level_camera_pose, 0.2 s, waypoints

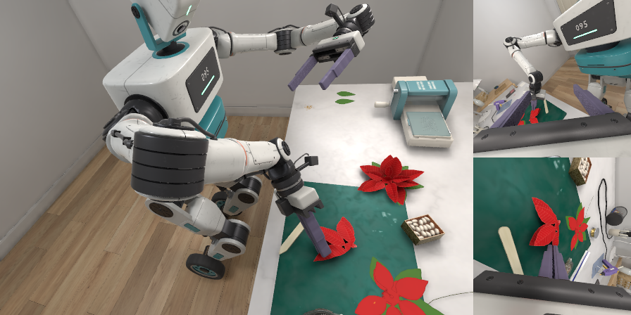R 100 596 257, 35 77 -54, 35 -64 -68, 2. L 129 364 611, -70 31 -65, -53 38 76, 110. Camera 1380, -13 70 70, 98 18 0
R525649314535577446535436432002 L532591403430531435447538576110

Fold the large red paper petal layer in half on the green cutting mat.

R525651314535576446535436432000 L532591403431531435447538575110
